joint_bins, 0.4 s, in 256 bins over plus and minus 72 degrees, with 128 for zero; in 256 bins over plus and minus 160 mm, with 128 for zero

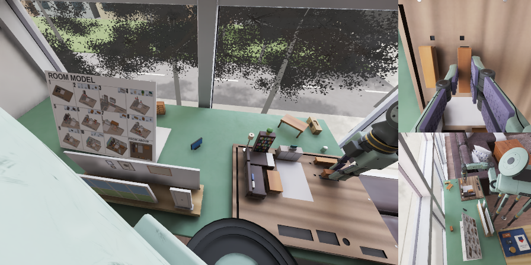R joints 78 99 -81 105 101 -97 -86, 664 -198 67, -1 0 -100, -91 -42 0, 17. Torso joints 567. Base. Head 34 48. Camera 221 44 515, 55 37 -74, 56 -83 0

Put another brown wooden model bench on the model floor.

128 127 128 128 127 128 128 0 128 128 128 128 128 128
